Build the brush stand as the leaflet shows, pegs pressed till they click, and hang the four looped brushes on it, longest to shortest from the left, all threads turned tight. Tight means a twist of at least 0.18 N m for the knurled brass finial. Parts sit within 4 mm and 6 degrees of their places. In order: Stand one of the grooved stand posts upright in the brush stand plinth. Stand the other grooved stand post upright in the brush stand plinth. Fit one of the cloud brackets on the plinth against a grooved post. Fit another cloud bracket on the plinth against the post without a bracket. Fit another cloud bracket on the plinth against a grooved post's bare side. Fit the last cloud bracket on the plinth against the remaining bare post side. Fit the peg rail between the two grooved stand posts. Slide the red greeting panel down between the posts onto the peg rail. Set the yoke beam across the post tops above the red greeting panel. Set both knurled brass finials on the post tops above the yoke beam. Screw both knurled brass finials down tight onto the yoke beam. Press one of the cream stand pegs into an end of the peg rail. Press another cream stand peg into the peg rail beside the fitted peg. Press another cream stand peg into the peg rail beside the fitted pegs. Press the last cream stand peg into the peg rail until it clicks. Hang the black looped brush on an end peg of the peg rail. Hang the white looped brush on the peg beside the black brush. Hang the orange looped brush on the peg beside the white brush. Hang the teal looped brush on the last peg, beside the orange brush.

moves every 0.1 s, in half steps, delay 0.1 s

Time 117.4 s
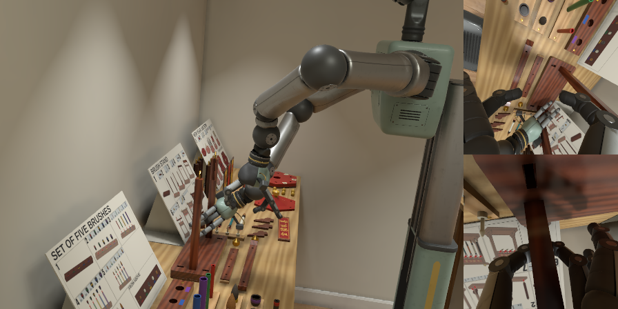C514 R485664643421561502490491401001t500490644i523578645m500509646r477578645e569563693 L520623577483598503403484481053t500536631i523397629m500466633r477398629e553513516

R510500503
R508500503
R505500502
hold
hold
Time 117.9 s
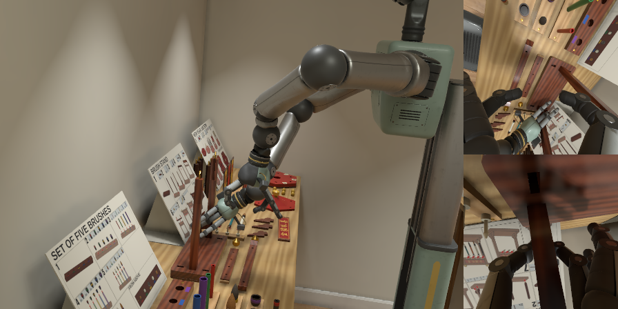C514 R486665644421561502490491401001t500490644i523578645m500509646r477578645e569564693 L520623577483598503403484481053t500536631i523397629m500466633r477398629e553513516

R503500501
hold
R504500499
R503500497
hold
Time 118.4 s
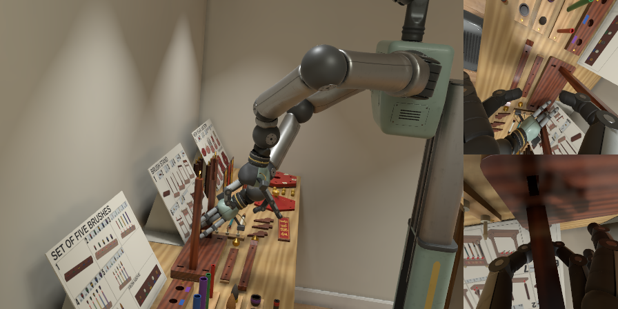C514 R486666643421561502490491401001t500490644i523578645m500509646r477578645e570564693 L520624577483598503403484481053t500536631i523397629m500466633r477398629e553513516

R501500497
hold
hold
R503500503
hold
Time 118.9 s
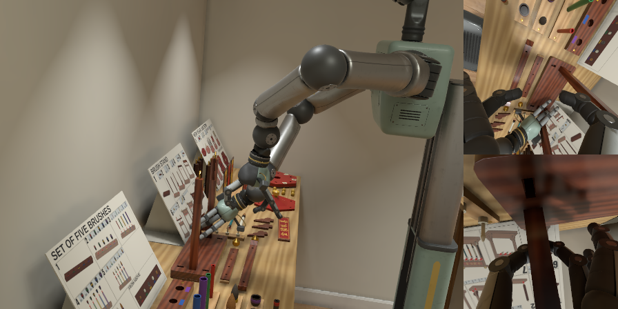C514 R486666643421561502490491401001t500490644i523578645m500509646r477578645e570564692 L520624577483598503403484481053t500536631i523397629m500466633r477398629e553513516

R502500506
R502500506
R502500506
R500500504
R497500503
